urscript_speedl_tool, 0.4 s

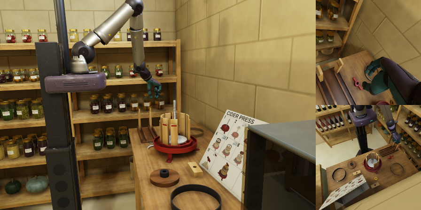R -34 245 1484, -1 100 0, 79 0 62, 24, tips 15 27 124, 24 67 125, 6 67 125, -9 40 66, -21 39 60. Base. Camera 515, -1 20 98, 100 3 0

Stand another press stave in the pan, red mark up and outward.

speedl(in_tool([0.198, 0.065, 0.119, 0.01, -0.01, 0.84]), a=5)
rq_move(191)
set_thumb([0.000, 0.000, 0.000])
set_index([0.000, 0.000, 0.000])
set_middle([0.000, 0.000, 0.000])
set_ring([0.000, 0.000, 0.000])
set_little([0.000, 0.000, 0.000])
set_base([0.000, 0.000, 0.000])
